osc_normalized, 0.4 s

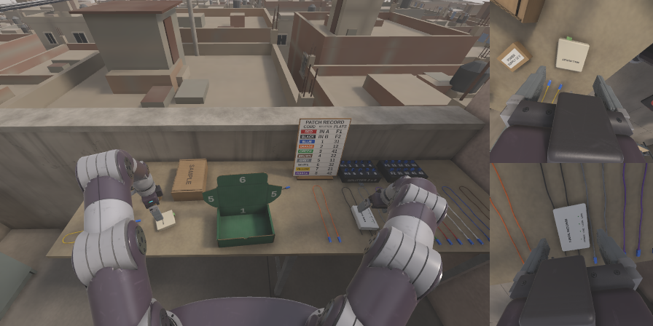R 511 -559 96, 25 -2 -97, -4 -100 1, 94. L 512 365 118, 0 0 -100, -89 -45 0, 94. Base. Camera 26 -2 846, 72 -1 -69, -1 -100 0

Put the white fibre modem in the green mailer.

[0.000, -0.010, -0.282, 0.008, 0.011, -0.007, -0.99, 0.000, 0.000, 0.000, 0.000, 0.000, 0.000, -1.00, 0.000, 0.000, 0.000]
